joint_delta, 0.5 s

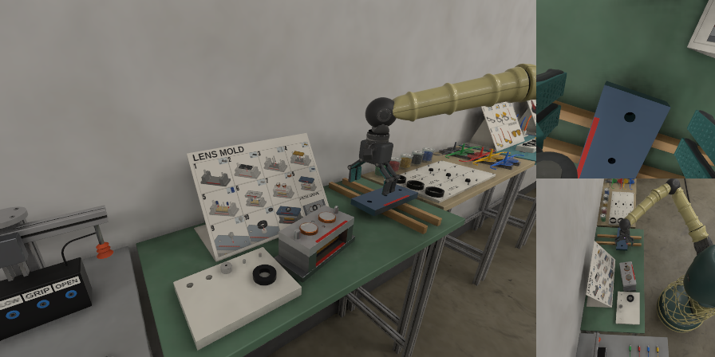R joints 139 49 43 107 -62 -76 -46, 697 -303 121, 0 1 -100, 100 -3 0, 112. Torso joints 507. Camera 264 410 475, 75 -54 -38, -59 -81 -2

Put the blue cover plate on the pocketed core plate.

R510568461463463478440500
